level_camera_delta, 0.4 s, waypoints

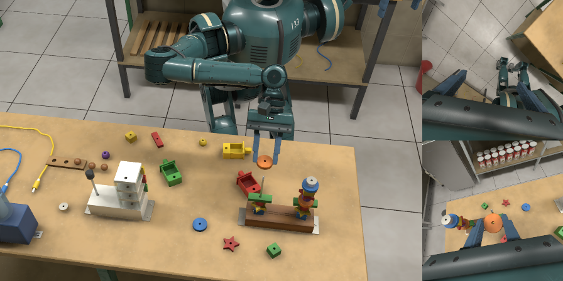R 139 884 721, -9 76 -64, -99 0 14, 39. L 561 738 1180, 0 100 0, -93 0 -36, 110. Base. Camera 1114, 0 75 66, 100 0 0

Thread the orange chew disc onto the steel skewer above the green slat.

R495502467509500499496
